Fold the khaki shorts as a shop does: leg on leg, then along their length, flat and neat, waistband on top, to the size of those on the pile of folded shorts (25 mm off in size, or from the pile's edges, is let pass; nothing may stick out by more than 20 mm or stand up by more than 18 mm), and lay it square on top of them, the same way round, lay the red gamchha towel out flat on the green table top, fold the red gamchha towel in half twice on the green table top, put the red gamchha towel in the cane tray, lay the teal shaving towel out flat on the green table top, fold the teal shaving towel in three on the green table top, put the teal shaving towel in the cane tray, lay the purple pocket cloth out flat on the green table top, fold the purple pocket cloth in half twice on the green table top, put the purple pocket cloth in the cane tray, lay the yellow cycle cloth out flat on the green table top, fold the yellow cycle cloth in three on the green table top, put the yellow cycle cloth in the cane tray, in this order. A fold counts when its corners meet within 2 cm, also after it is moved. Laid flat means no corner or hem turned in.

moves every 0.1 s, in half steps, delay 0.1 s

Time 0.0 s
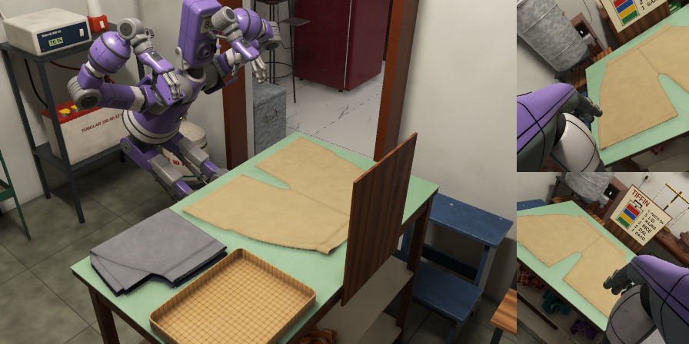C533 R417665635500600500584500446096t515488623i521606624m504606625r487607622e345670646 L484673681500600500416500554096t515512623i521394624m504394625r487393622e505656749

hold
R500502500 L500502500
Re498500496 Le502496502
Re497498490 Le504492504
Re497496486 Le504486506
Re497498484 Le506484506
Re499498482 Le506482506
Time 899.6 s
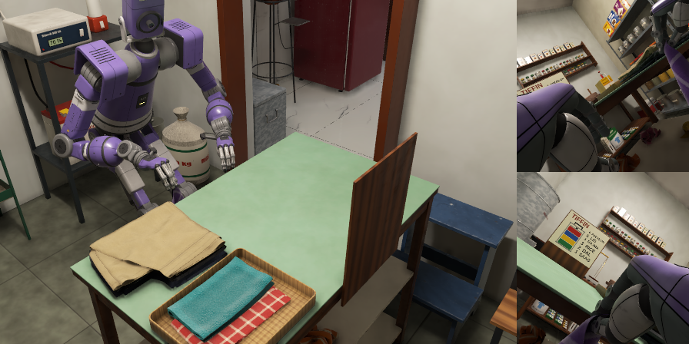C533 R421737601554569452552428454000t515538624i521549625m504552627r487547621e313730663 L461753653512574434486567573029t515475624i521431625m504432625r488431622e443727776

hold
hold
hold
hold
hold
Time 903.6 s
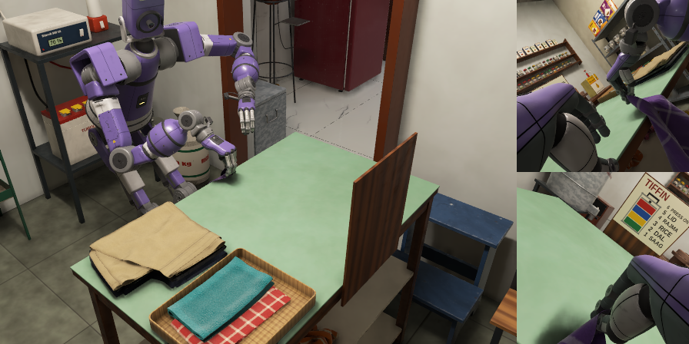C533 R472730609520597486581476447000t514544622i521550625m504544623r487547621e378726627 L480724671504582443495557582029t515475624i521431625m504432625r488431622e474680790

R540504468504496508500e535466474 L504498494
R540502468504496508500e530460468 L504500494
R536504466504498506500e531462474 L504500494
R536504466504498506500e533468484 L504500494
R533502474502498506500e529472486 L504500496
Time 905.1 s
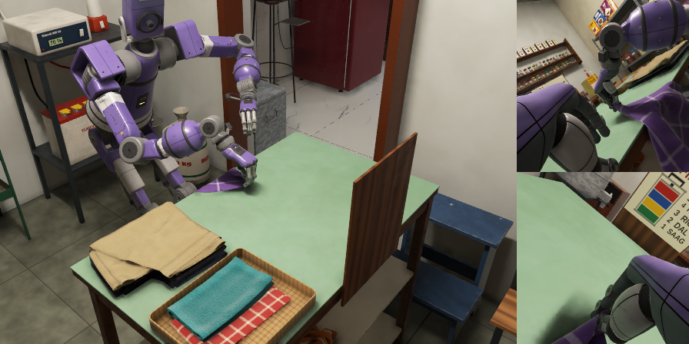C533 R485732597512599493584486448000t514544622i521550625m504544623r487547621e389713619 L482723669504582443495557582029t515475624i521431625m504432625r488431622e475681788

hold
hold
hold
hold
hold
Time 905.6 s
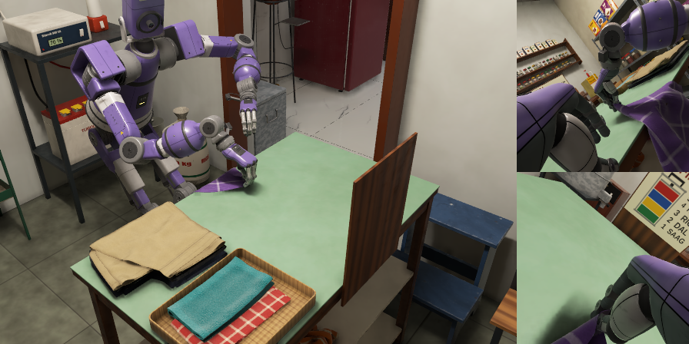C533 R485732597512599493584486448000t514544622i521550625m504544623r487547621e389713619 L482724669504582443495557582029t515475624i521431625m504432625r488431622e475681788

hold
hold
hold
hold
hold
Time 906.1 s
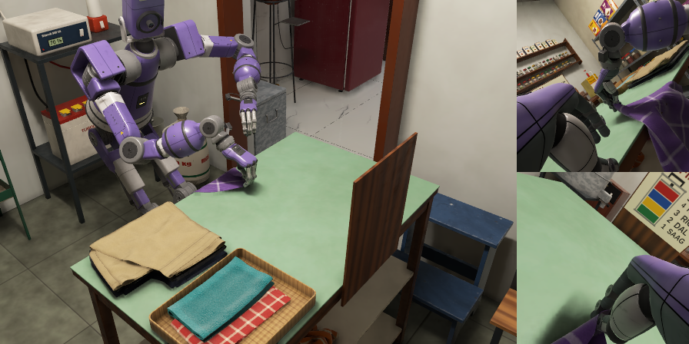C533 R485732597512599493584486448000t514544622i521550625m504544623r487547621e389713619 L482723669504582443495557582029t515475624i521431625m504432625r488431622e475681788

hold
hold
hold
hold
hold
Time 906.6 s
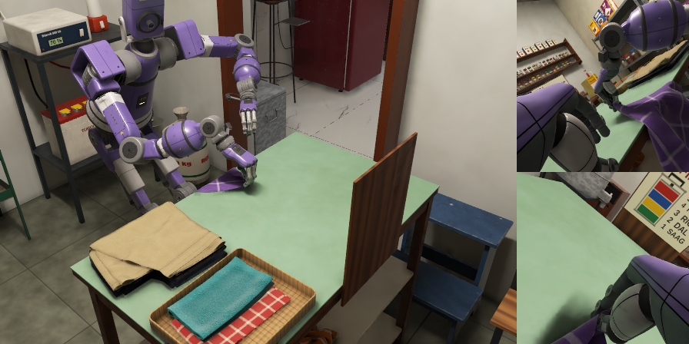C533 R485732597512599493584486448000t514544622i521550625m504544623r487547621e389713619 L482723669504582443495557582029t515475624i521431625m504432625r488431622e475681788

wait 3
L496506502498498506500t500505500i500496500m500495500r500495500
L494514504495498514500t500506500i500494500m500494500r500494500
L492522508493496522500
L490526509492494527500
L488530509490492529500
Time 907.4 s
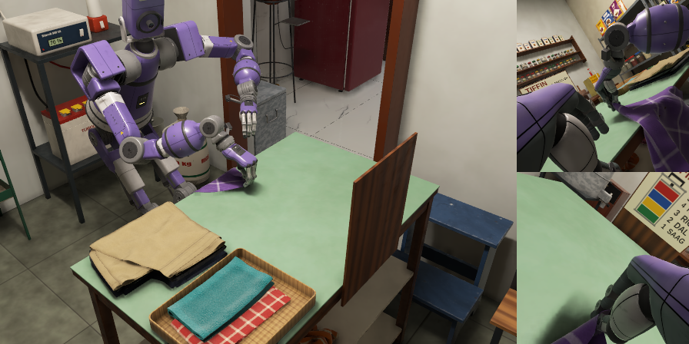C533 R485732597512599493584487448000t514544622i521550625m504544623r487547621e389713619 L480727670494579440485559579040t515481624i521426625m504426625r488425622e474683789

L490530507490492529500
L492532506490492531500
L492532504490492531500
L492532504492492531500
L492532502492492531500
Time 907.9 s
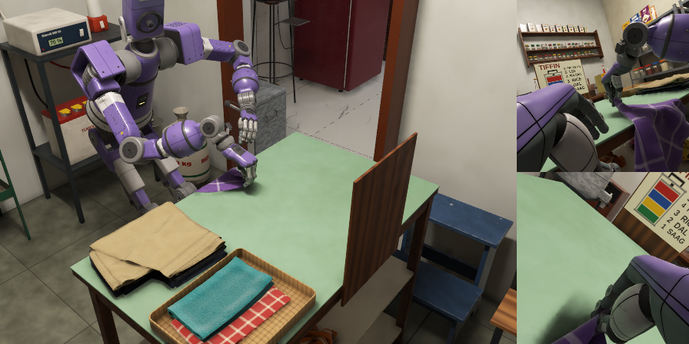C533 R485732597512599493584487448000t514544622i521550625m504544623r487547621e389713619 L477735671478570432463559572040t515481624i521425625m504426625r488425622e471689789

L494530500490492529500
L496532500490492529500
L496534498490492531500
L498532496492492531500
L498532496492492531500
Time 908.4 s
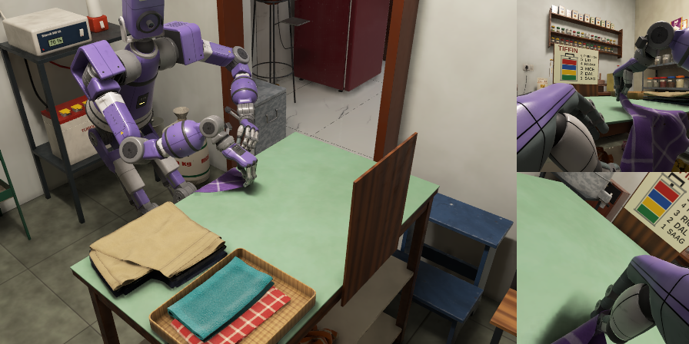C533 R485732597512599493584487448000t514544622i521550625m504544623r487547621e389713619 L475743671466556425443552564040t515481624i521425625m504426625r488425622e469696787

L500534496490492531500
L500536494490492529500
L500536492490492529500
L501534490492492531500
L503534490492492531500
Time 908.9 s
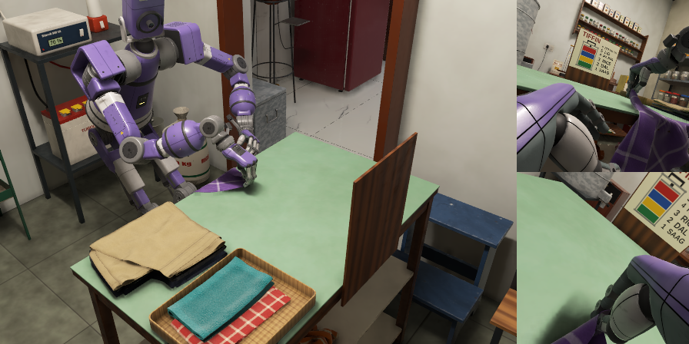C533 R485732597512599493584487448000t514544622i521550625m504544623r487547621e389713619 L475751669458539418427539556040t515481624i521425625m504426625r488425622e467704782

L503536488490492529500
L503536488490492529500
L503534486490492531500
L505532484492492531500
L505530482492492531500
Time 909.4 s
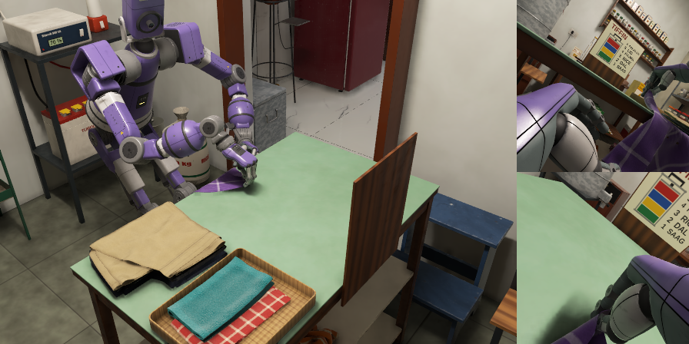C533 R485732597512599493584487448000t514544622i521550625m504544623r487547621e389713619 L476759665456520412415522548040t515481624i521425625m504426625r488425622e465713776

L505530482492492529500
L507528476491494523500
L510528469495496518500
L516524461495496514500
L520522459497496514500
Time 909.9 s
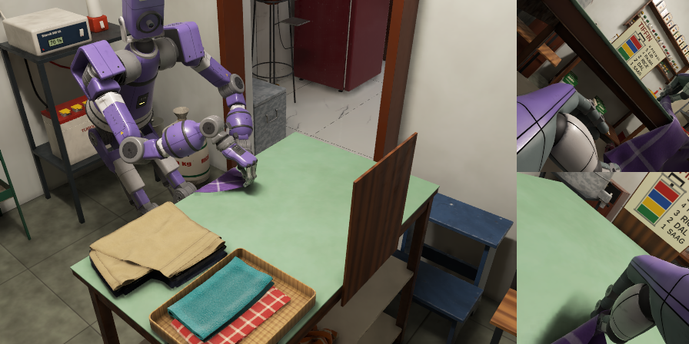C533 R485732597512599493584487448000t514544622i521550625m504544623r487547621e389713619 L478765658458506410410507543040t515481624i521425625m504426625r488425622e463720766

L515518455497496514500
L509514457497496512500
L497510456
L488506459500498502500
L480500459
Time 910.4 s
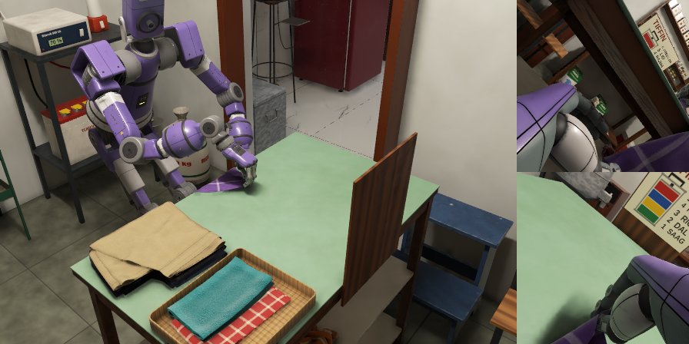C533 R485732597512599493584487448000t514544622i521550625m504544623r487547621e389713619 L479768646459500409409501541040t515481624i521425625m504426625r488425622e462725755

L474500464
L472500474
L479500483
L487500491
hold
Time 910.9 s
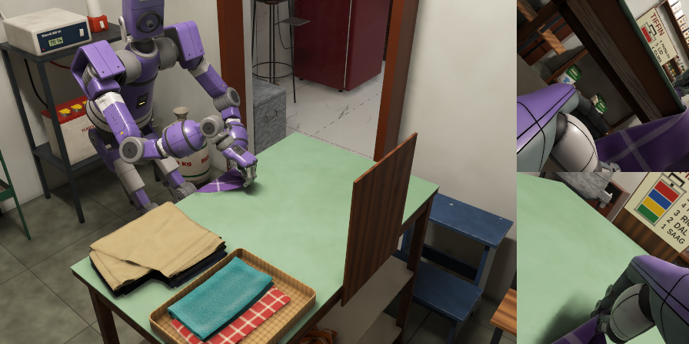C533 R485732597512599493584486448000t514544622i521550625m504544623r487547621e389713619 L474768640460500408408501540040t515481624i521425625m504426625r488425622e458728752

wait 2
Lt500495500i500504500m500505500r500505500
hold
Lt500495500i500504500m500505500r500505500
Lt500496500i500504500m500505500r500506500
Lt500497500i500504500m500505500r500505500
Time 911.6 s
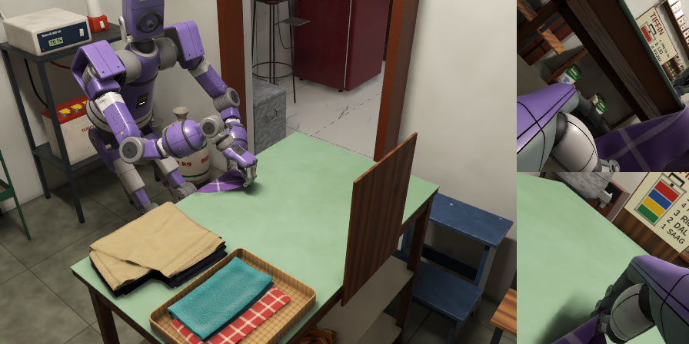C533 R485732597512599493584487448000t514544622i521550625m504544623r487547621e389713619 L474768640460500408408501540031t515476624i521430625m504431625r488430622e458728752

Lt500497500i500504500m500505500r500506500
Lt500496500i500504500m500505500r500506500
Lt500496500i500504500m500505500r500506500
Lt500496500i500504500m500505500r500506500
Lt500496500i500504500m500505500r500506500
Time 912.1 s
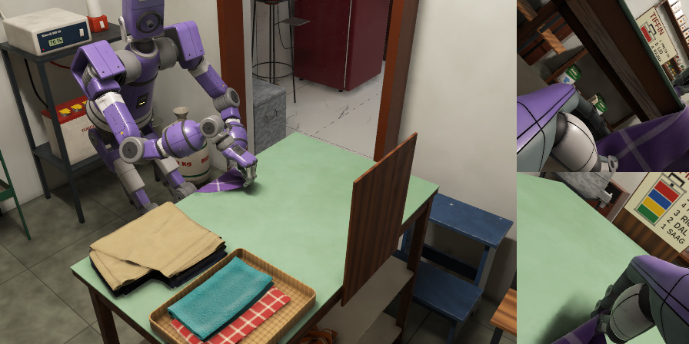C533 R485732597512599493584487448000t514544622i521550625m504544623r487547621e389713619 L474768640460500408408501540019t515471624i521436625m504439625r488440622e458728752

Lt500496500i500504500m500505500r500506500
Lt500496500i500504500m500505500r500506500
Lt500496500i500504500m500505500r500506500
Lt500496500i500504500m500506500r500506500
Lt500496500i500504500m500506500r500505499
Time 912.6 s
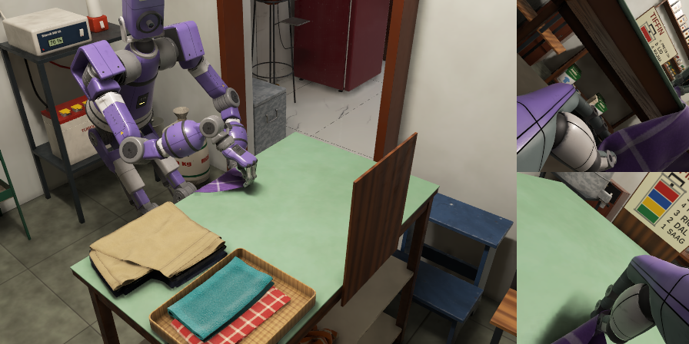C533 R485732597512599493584487448000t514544622i521550625m504544623r487547621e389713619 L474768640460500408408501540006t515465624i521442625m504446626r488449622e458728752

Lt500496500i500505500m500506499
Lt500495500i500505500
Lt500495500i500505500r500501500
Lt500494500i500506500
Li500506499
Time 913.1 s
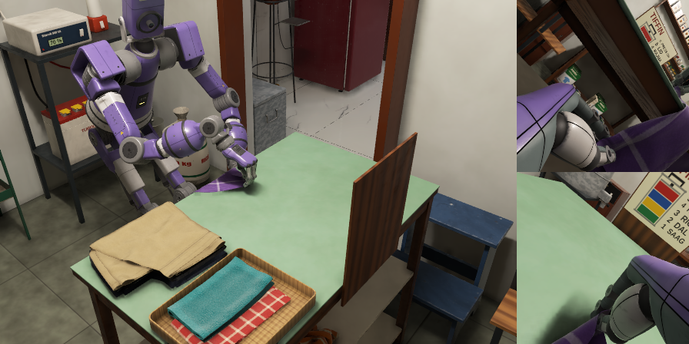C533 R485732597512599493584487448000t514544622i521550625m504544623r487547621e389713619 L474768640460500408408501540000t515462625i521447626m504450626r488453621e458728752

Lt500489497i500506498m500504498
Lt502475490i499513495m501509496
Lt504463482i498520491m501512494
Lt504461479i497522489m501513493
hold
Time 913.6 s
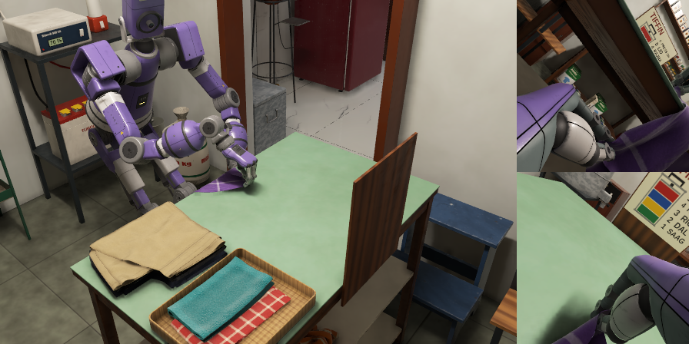C533 R485732597512599493584487448000t514544622i521550625m504544623r487547621e389713619 L474768640460500408408501540000t515460625i521448626m505451626r488453621e458728752

Lt505463480
hold
hold
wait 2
L500498500
hold
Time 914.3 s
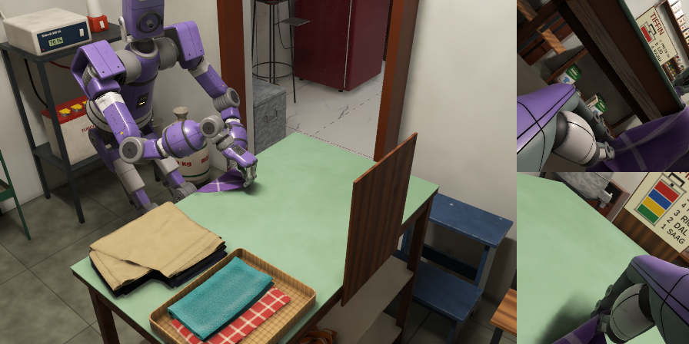C533 R485732597512599493584487448000t514544622i521550625m504544623r487547621e389713619 L474768640460500408408501540000t515459625i522448626m506450626r488453621e458728752

hold
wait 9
R494498502502500500500 L494494506502500500500
R490498505504500498500 L491490517506502496500e506490528
R482496507508502496500 L486482529512502493500e507484546
R479494509510502495500 L484476533513504491500e503480556
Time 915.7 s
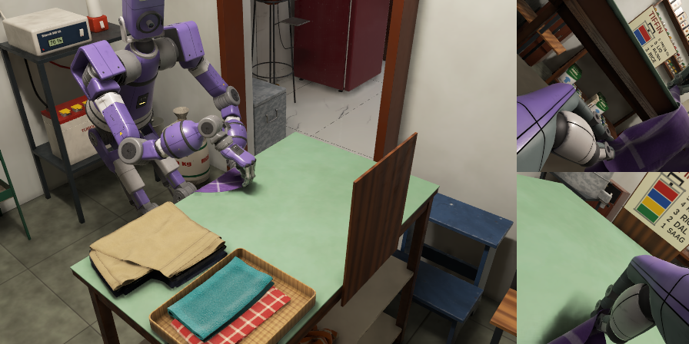C533 R484731598513599496584487447000t514544622i521550625m504544623r487547621e387714619 L472766643459505409409501541000t515459625i522448626m506450626r488453621e459726757

R477494509512502495500 L486470535515504489500
R478496507512502493500 L490468531517506487500
R482496505514502493500 L494464526521506487500
R482494505516502493500 L495458522523506485500
R482494503515502491500 L493452522525508482500
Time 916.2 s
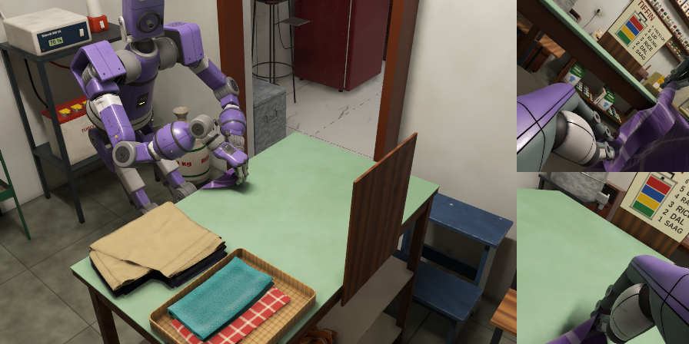C533 R479730601519598507582488444000t514544622i521549625m504544623r487547621e382717619 L470758651457526413411504545000t515459625i522448626m506451626r488453621e455723772

R482496503513502491500 L495452522523508483500
R484494503515502491500 L501454522525508482500
R484494501515502491500 L507452518525506482500
R482494501515502491500 L509452513525506484500
R480496501516502493500 L511452511525506484500
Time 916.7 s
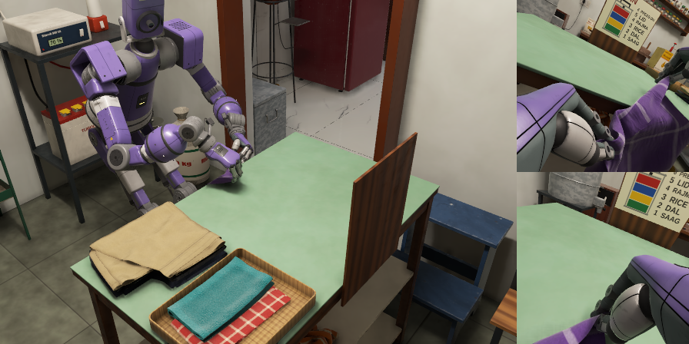C533 R474728602527594519580489441000t514544622i521549625m504544623r487547621e376721620 L470747656458550425415507552000t515459625i522448626m506451626r488453621e442727776

R480494499516502493500 L513450509527506482500
R480494499516502493500 L514450507527506482500
R480494497515502491500 L514450505525508482500
R478494497515502491500 L514452503525508484500
R478494497515502491500 L512456501525506484500
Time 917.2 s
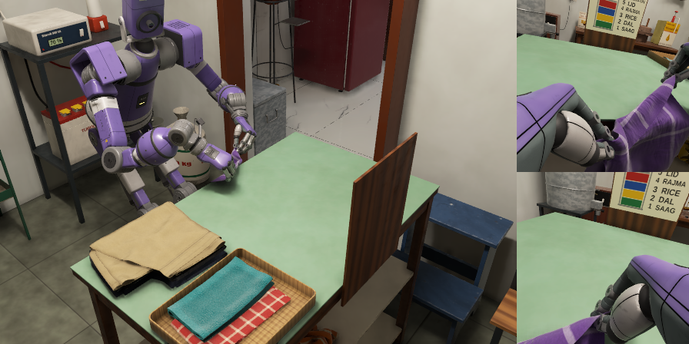C533 R469726602534589531578491439000t514544622i521549625m504544623r487547621e371723621 L473735659463572441419507559000t515459625i522447626m506451626r488453621e453724772

R480494495515502491500 L512458499525506484500
R480492495513502491500 L518462497523506485500
R480494495514502493500 L524464493519506487500
R480494495514502493500 L529468484517504489500
R480492493515502491500 L535470478517504489500
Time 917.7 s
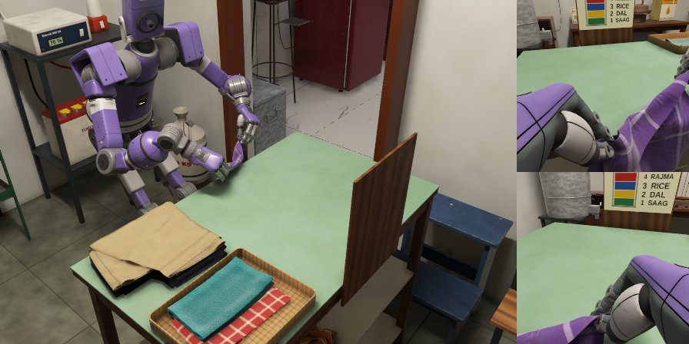C533 R464724601541581541577494436000t514544622i521549625m504544623r487547621e366725621 L479726658471586458423505563000t515458625i522447626m506451626r488453621e466719762

R480494493515502491500 L538476472515504489500
R481496491514502493500 L540478470515506489500
R485498491512502495500 L536488472512504493500
R489498489510502495500 L534494470508502496500
R491502490506500496500 L532500472504500498500
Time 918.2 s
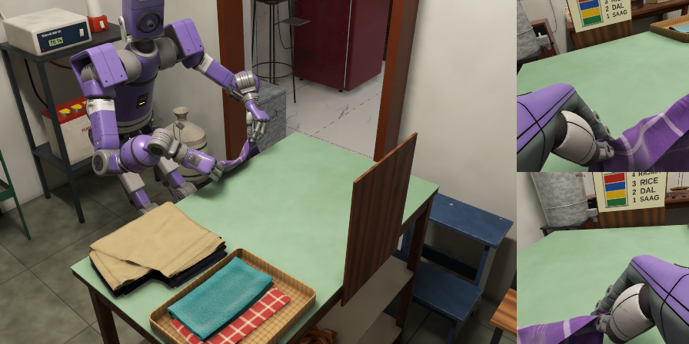C533 R460723599547573549575496434000t514544622i521549625m504544623r487547621e362726622 L489722651477592469425503567000t515458625i522447626m506451626r488453621e475714749

R493502490504500498500 L536500470502500498500
R493502490504500498500 L536504470
R496500492 L534504470
R496500494 L529504476
R498500494502500500500 L523504483
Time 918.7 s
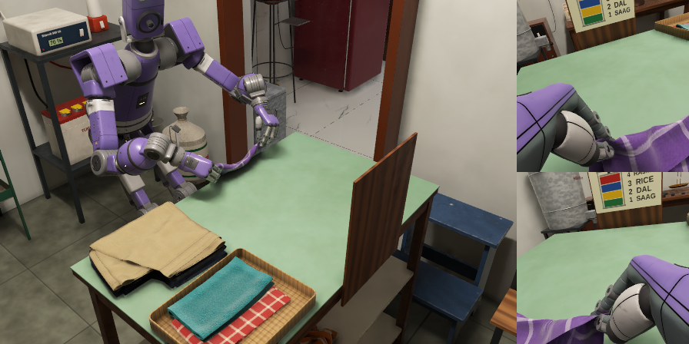C533 R459723597548571551575497434000t514544622i521549625m504544623r487547621e361726622 L497722644477593470426503567000t515458625i522447626m506451626r488453621e477713741

L512502491
R500500498 L504500496
hold
hold
hold
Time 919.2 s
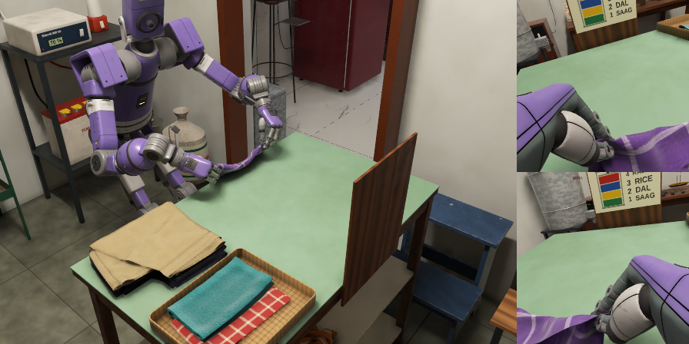C533 R458723597548571552575497434000t514544622i521549625m504544623r487547621e361726622 L499723642477593470425503567000t515458625i522447626m506451626r488453621e477712740

hold
hold
hold
hold
R504502496498502498500 L500502500
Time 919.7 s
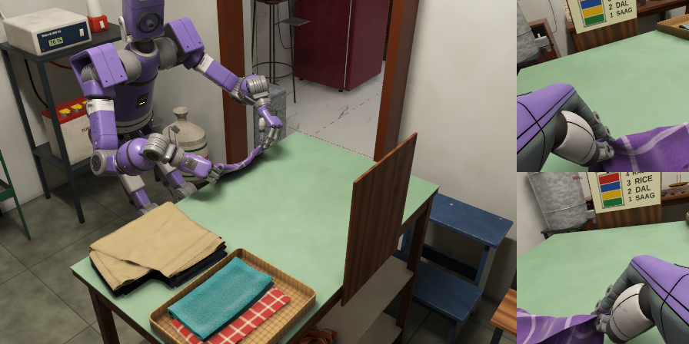C533 R458723597548571552575497434000t514544622i521549625m504544623r487547621e361726622 L499723642477593470425503567000t515458625i522447626m506451626r488453621e477712740

R509504489494502498500 L502506502
R517506483492500498500 L502510502498500498500
R523506477490500499500 L504512502
R525508474490500499500 L504512502498500498500
R525508476490502499500 L506510502498500498500
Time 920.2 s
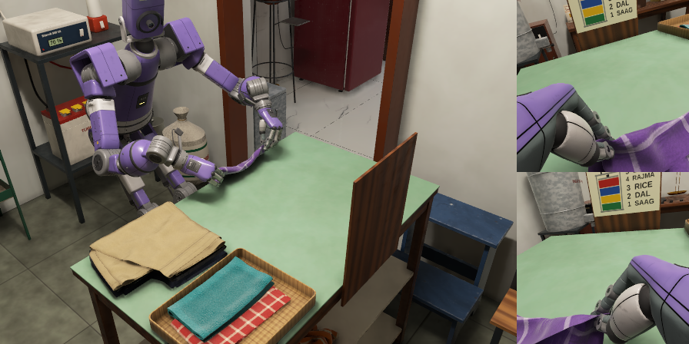C533 R463724592549574546575491434000t514544622i521549625m504544623r487547621e364725621 L500725643478592469425505566000t515458625i522447626m506451626r488453621e476714741

R523508477490502499500 L506510500498500496500
R525506476490502499500 L506510498
R525508476494500498500 L506510496
R527506476 L508510494
R527508476 L511510489
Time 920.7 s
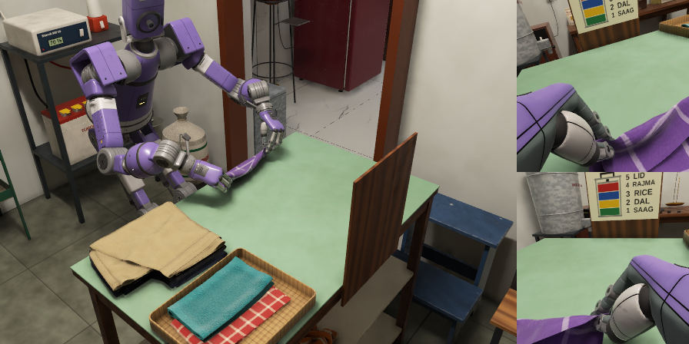C533 R469727586550576542575487435000t514544622i521549625m504544623r487547621e369722619 L501728642480592468426507566000t515458625i522447626m506451626r488453621e475714742

R527506474 L515508487
R527508476 L517508485
R527508476 L519508485
R527506476 L519506483
R527506476 L521504483
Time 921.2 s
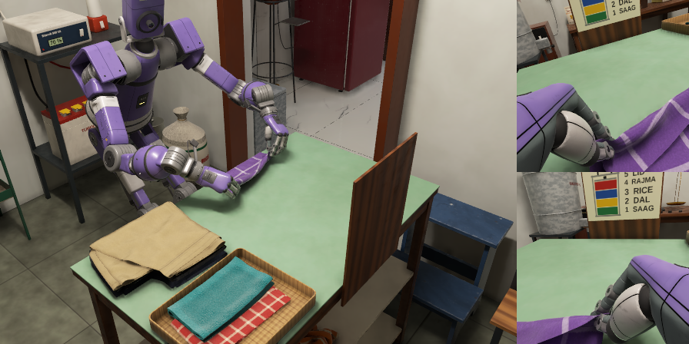C533 R476728579550576542575487435000t514544622i521549625m504544623r487547621e376718617 L506730638480592468426507566000t515458625i522447626m506451626r488453621e476714737

R527504476 L523506481
R527504476 L525504478
R527504476 L527504476
R527504476 L529504476
R521502481 L523502481
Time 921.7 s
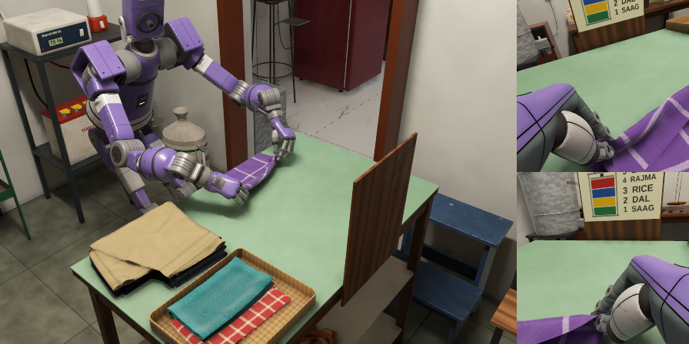C533 R483730573550576542575487435000t514544622i521549625m504544623r487547621e384712614 L512731632480592468426507566000t515458625i522447626m506451626r488453621e477712731

R515500485 L517500485
R508500494 L510500491
R504500498
R500502500498500500500
hold
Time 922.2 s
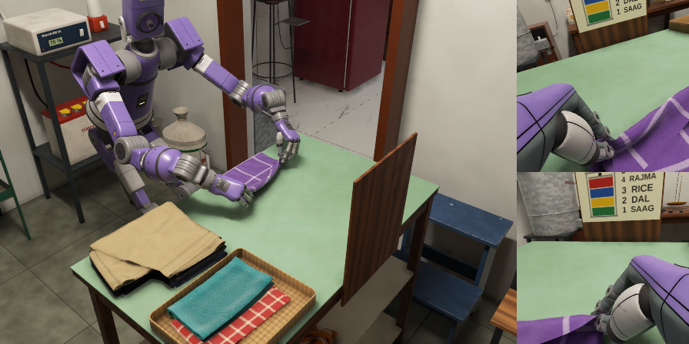C533 R485730571550576541574486435000t514544622i521549625m504544623r487547621e386709614 L515731630480592468426507566000t515458625i522447626m506451626r488453621e477711728

hold
B506500500
B519500499
B532499498
B535499498
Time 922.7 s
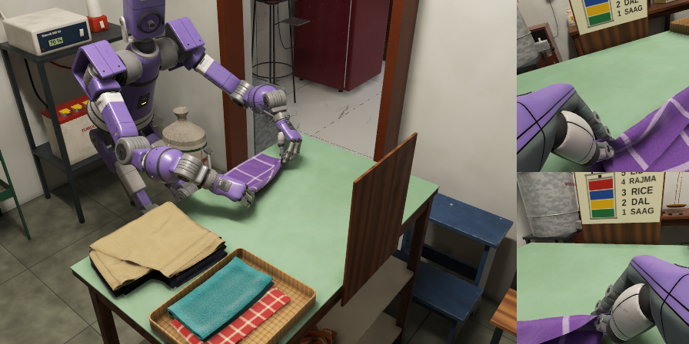C533 R489729567551576541574486434000t514544622i521549625m504544623r487547621e391709609 L519730626480592468426507566000t515458625i522447626m506451626r488453621e482711724

B527499499
hold
hold
hold
L500500500
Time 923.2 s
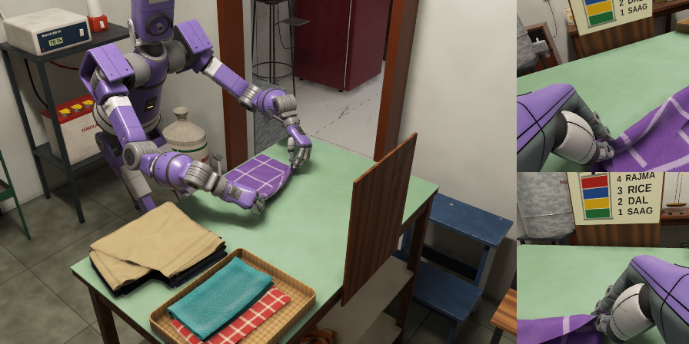C533 R494729562550576541574486434000t514544622i521549625m504544623r487547621e396709605 L524731621480592468426507567000t515458625i522447626m506451626r488453621e487711719

hold
hold
hold
hold
hold
